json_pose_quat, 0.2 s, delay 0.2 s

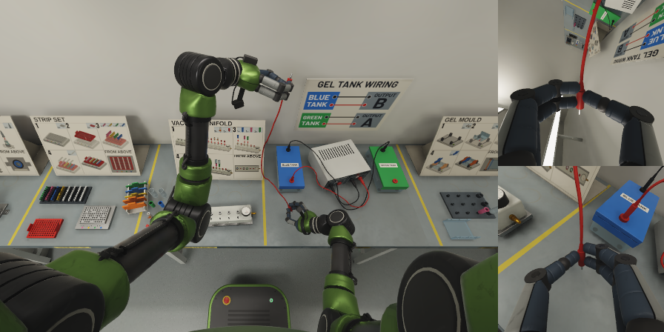R 465 -178 923, 71 37 -60, 61 -74 27, 4, tips 0 -10 144, 12 11 147, -12 11 146. L 577 -101 1455, 5 -94 -35, 96 14 -24, 4, tips 0 11 128, 12 -10 130, -12 -11 130. Base. Head 0 57. Camera 104 -1 1828, 54 0 -84, 0 -100 0
{"right": {"position": [0.465, -0.178, 0.923], "rotation": [0.029, -0.821, -0.359, -0.444], "gripper": 0.004, "thumb": [0.000, -0.010, 0.144], "index": [0.012, 0.011, 0.147], "middle": [-0.012, 0.011, 0.146]}, "left": {"position": [0.577, -0.101, 1.455], "rotation": [0.359, 0.482, 0.665, -0.443], "gripper": 0.004, "thumb": [0.000, 0.011, 0.128], "index": [0.012, -0.010, 0.130], "middle": [-0.012, -0.011, 0.130]}, "base": [0.000, 0.000, 0.000], "head": [0.000, 1.001]}

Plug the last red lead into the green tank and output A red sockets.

{"right": {"position": [0.461, -0.211, 0.972], "rotation": [0.057, -0.807, -0.245, -0.534], "gripper": 0.000, "thumb": [0.000, 0.006, 0.137], "index": [0.012, -0.004, 0.140], "middle": [-0.012, -0.003, 0.141]}, "left": {"position": [0.614, -0.053, 1.461], "rotation": [0.371, 0.447, 0.729, -0.362], "gripper": 0.000, "thumb": [0.000, 0.001, 0.122], "index": [0.012, -0.001, 0.125], "middle": [-0.012, -0.003, 0.125]}, "head": [0.001, 1.001]}
